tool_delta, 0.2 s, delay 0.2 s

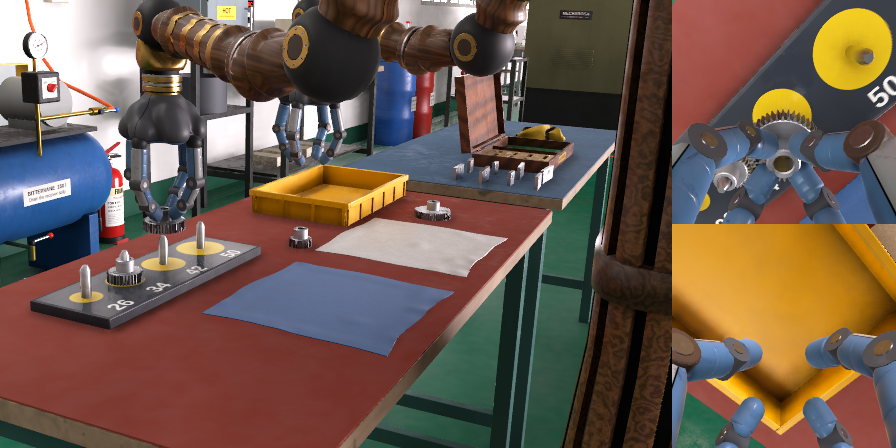R -48 301 1704, 0 100 0, -42 0 -91, 54, tips 0 -37 179, 36 0 179, 0 37 179, -37 0 179. L -261 314 1249, 0 100 0, 43 0 90, 19, tips 0 19 177, 19 -1 178, 0 -20 178, -20 0 178. Base. Camera 424, 1 26 97, 100 -4 0

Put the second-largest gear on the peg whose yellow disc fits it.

R500500500500500500499t500500500i500500500m500500500r500500500 L500499506500500500485t500477484i464499474m500536475r537499473 B500500500
